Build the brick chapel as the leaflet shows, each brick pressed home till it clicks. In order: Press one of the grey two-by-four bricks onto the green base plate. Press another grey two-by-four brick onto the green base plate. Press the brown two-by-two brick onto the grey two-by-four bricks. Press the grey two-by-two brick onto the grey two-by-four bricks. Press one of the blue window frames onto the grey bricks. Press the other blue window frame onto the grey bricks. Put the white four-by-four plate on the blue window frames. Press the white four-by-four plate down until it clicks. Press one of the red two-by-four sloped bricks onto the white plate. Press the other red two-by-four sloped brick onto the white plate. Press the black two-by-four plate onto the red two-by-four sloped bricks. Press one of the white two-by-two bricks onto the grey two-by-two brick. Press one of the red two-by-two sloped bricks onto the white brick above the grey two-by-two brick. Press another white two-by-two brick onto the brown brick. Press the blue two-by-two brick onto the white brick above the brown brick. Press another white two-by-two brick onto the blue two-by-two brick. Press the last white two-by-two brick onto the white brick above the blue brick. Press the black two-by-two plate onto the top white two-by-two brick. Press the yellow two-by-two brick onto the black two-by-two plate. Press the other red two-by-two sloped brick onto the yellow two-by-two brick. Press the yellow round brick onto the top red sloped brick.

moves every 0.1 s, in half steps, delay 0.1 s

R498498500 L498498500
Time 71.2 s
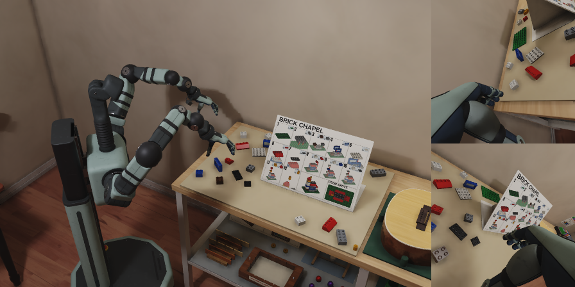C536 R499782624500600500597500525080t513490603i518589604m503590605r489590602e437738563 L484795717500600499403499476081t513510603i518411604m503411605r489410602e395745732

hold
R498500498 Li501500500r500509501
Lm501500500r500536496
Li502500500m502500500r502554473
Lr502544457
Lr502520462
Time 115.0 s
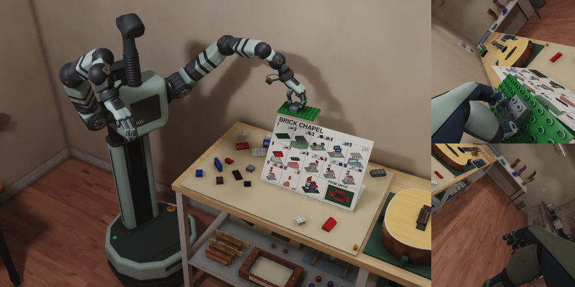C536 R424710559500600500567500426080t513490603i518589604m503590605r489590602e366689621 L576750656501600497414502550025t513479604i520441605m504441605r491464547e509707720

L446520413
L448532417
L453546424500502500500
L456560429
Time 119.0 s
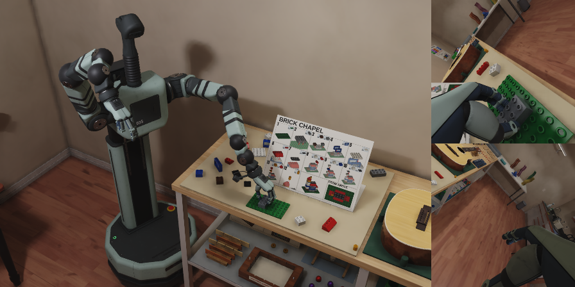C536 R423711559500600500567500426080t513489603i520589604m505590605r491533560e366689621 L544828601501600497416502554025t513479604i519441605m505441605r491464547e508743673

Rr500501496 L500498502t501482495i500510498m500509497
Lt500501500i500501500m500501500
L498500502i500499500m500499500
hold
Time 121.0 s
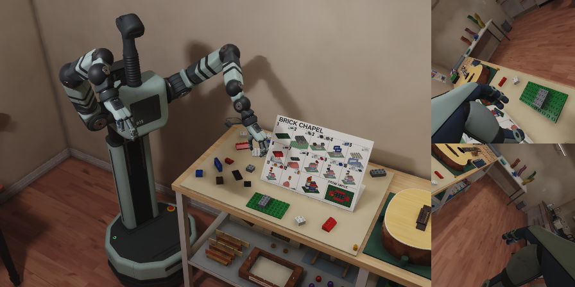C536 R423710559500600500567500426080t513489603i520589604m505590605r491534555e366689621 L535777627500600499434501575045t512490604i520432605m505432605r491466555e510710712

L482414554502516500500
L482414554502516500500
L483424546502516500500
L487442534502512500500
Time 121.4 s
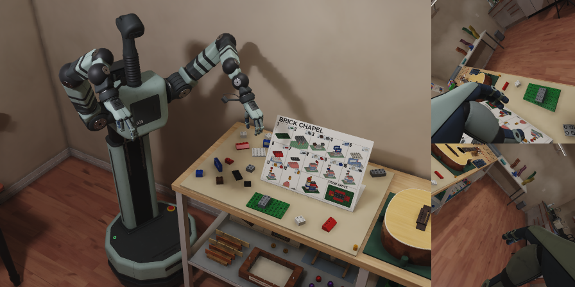C536 R423710559500600500567500426080t513489603i520589604m505590605r491534555e366689621 L532759638500600499444501583045t512490604i520432605m505432605r491466555e507705726

L492464523502506502500
L497484510
hold
hold
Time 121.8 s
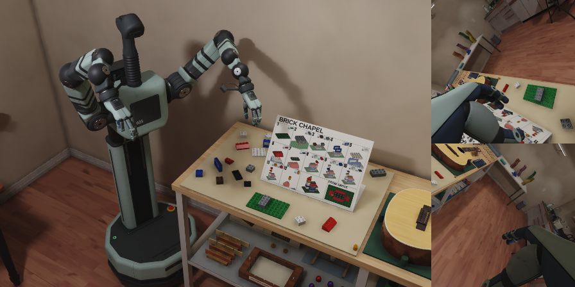C536 R423711559500600500567500426080t513489603i520589604m505590605r491534555e366690621 L531754641499600500446500584045t512490604i520432605m505432605r491466555e505704729

hold
hold
hold
L499498504
hold
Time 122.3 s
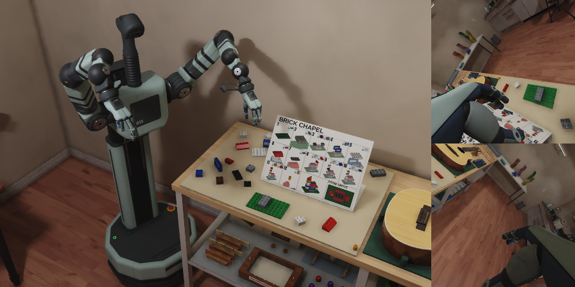C536 R423710559500600500567500426080t513489603i520589604m505590605r491534555e366689621 L531754641499600500446500584045t512490604i520432605m505432605r491466555e505704729

hold
hold
B498496500
B493485500
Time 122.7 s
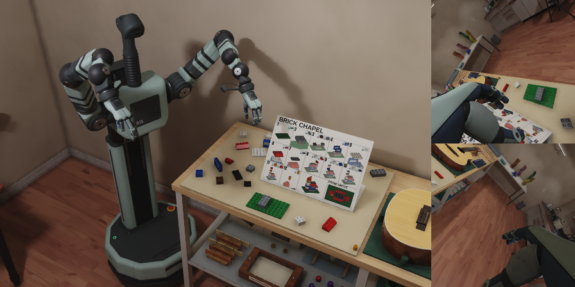C536 R423711559500600500567500426080t513489603i520589604m505590605r491534555e365690621 L531754641499600500446499584045t512490604i520432605m505432605r491466555e505704729

B488473499
B485467499
B487471499
B493485500
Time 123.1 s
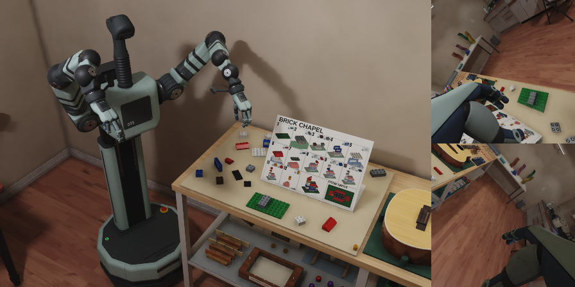C536 R407711555501600500567500426080t513489603i520589604m505590605r491534555e351690618 L515753638500600500447500585045t512490604i520432605m505432605r491466555e491704726

hold
L527512508500500502500
hold
hold
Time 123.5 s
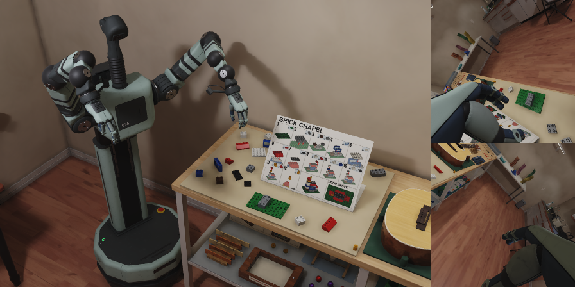C536 R412711556499600500568501426080t513489603i520589604m505590605r491534555e352690618 L519755638499600500446499584045t512490604i520432605m505432605r491466555e491704726

hold
hold
hold
hold
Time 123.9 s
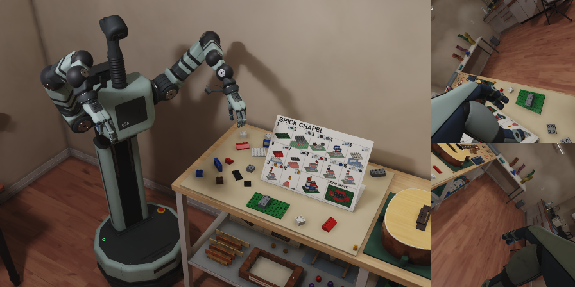C536 R407710556500600500567500426080t513489603i520589604m505590605r491534555e351690618 L515754638500600500447500585045t512490604i520432605m505432605r491466555e491704726

hold
hold
B500499501
B501496504
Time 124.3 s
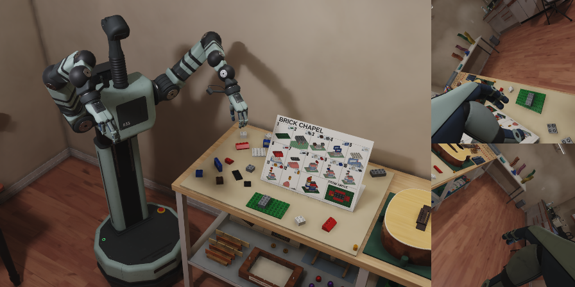C536 R409710556500600500567500426080t513489603i520589604m505590605r491534555e351689618 L517754638500600500446500584045t512490604i520432605m505432605r491466555e490704726

B503492509
B505489513
B506485517
B507482521
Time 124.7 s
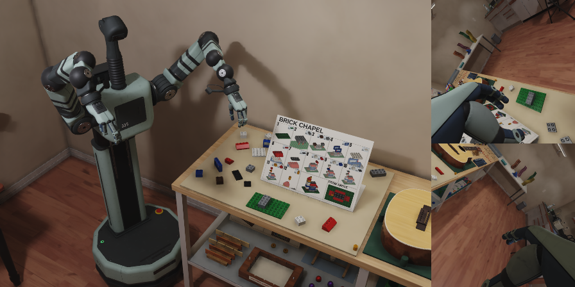C536 R412711553500600500570500429080t513489603i520589604m505590605r491534555e352690612 L516754639500600500443500582045t512490604i520432605m505432605r491466555e487704725

B508479525
B510477528
B511473532
B512470536
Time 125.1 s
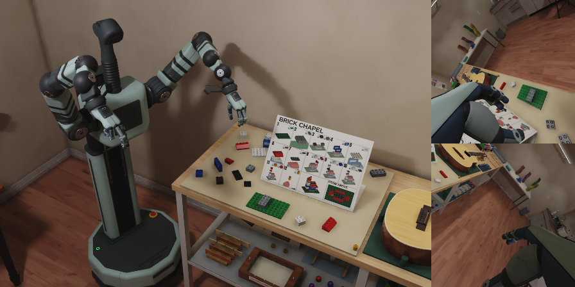C536 R417710547500600500575500434080t513489603i520589604m505590605r491534555e353690604 L515754641500600500437500578045t512490604i520432605m505432605r491466555e481704725

B514467539
B515464543
B516461546
B518459549
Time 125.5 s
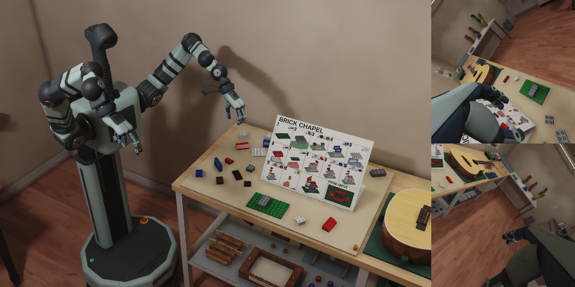C536 R428711538500600500583500444080t513489603i520589604m505590605r491534555e357690587 L514754643500600500428500569045t512490604i520432605m505432605r491466555e470704722

B520456553
B521453557
B521452558
B522449561
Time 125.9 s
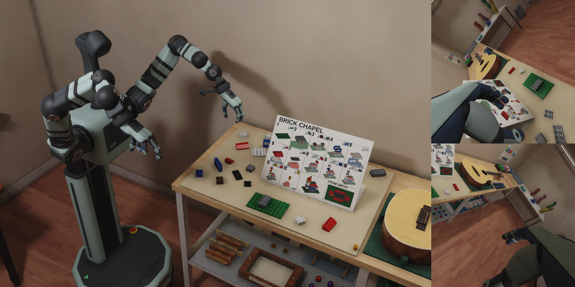C536 R447711527500600500592500461080t513489603i520589604m505590605r491534555e369690559 L511754646500600500416500555045t512490604i520432605m505432605r491466555e451704715

B524447564
B525445567
B525444568
B526441571
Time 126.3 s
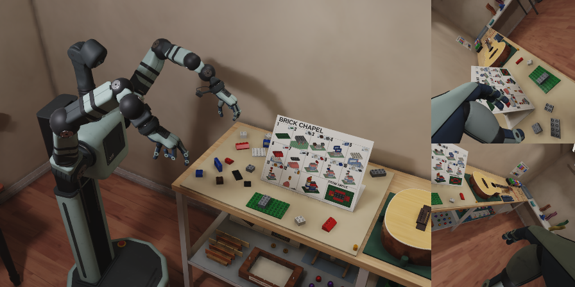C536 R469710519500600500598500480080t513489603i520589604m505590605r491534555e386690535 L507754649500600500407500536045t512490604i520432605m505432605r491466555e434704705

B527440572
B529438576
B529438576
B530435578
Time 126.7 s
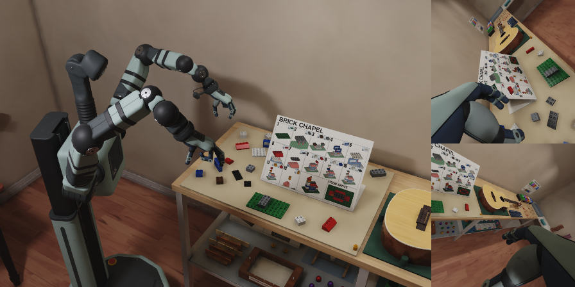C536 R495710516500600500600500503080t513489603i520589604m505590605r491534555e411690513 L502754652500600500401500514045t512490604i520432605m505432605r491466555e419704689

B530435579
B531434581
B531434581
B531433580
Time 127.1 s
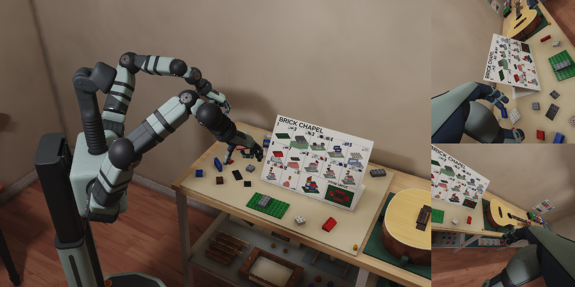C536 R523711520500600500596500528080t513489603i520589604m505590605r491534555e442690496 L497754653500600500401500489045t512490604i520432605m505432605r491466555e407704668

B531433581
B532432583
B532432583
B531433582
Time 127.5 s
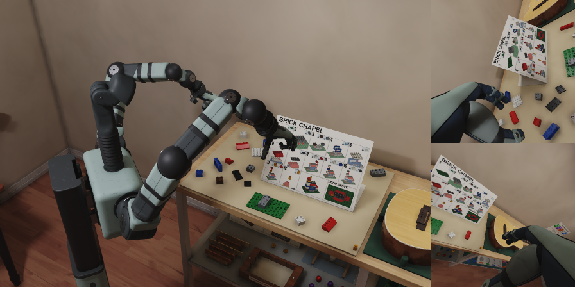C536 R550711530500600500586500551080t513489603i520589604m505590605r491534555e478690487 L491754652500600500406500465045t512490604i520432605m505432605r491466555e400704645

B531432583
B531433582
B532433582
B531434580
